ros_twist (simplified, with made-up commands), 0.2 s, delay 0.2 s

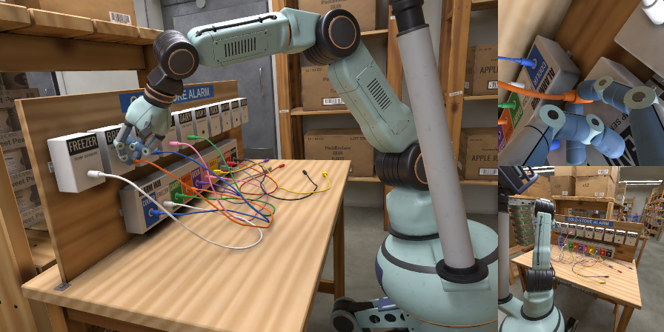R 549 333 221, 57 2 -82, 82 4 57, 17, tips 0 28 103, 11 -1 142, -11 -2 141. Base. Camera 43 893 371, 37 -89 -26, -93 -36 -8

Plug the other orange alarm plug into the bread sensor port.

twist: {linear: {x: -0.005, y: -0.001, z: 0.001}, angular: {x: 0.00, y: 0.00, z: 0.00}}
gripper: {position: 0.002}
thumb: {thumb_x: 0.000, thumb_y: 0.000, thumb_z: 0.000}
index: {index_x: 0.000, index_y: 0.000, index_z: 0.000}
middle: {middle_x: 0.000, middle_y: 0.000, middle_z: 0.000}
cmd_vel: {linear: {x: 0.000, y: 0.000}, angular: {z: 0.00}}
